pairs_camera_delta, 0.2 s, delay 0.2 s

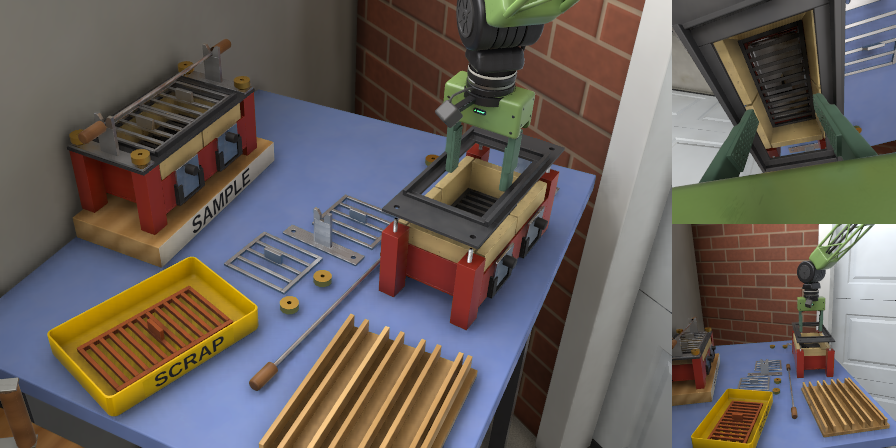R 204 -71 1159, 0 80 60, -82 -34 45, 73. Base. Camera 797, 1 -80 -60

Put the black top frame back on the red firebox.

position x=+1 y=-4 z=-6 rotation rx=-0.3 ry=-0.2 rz=+0.3 grip=+31 | base forward=+0 left=+0 turn_left=+0.0
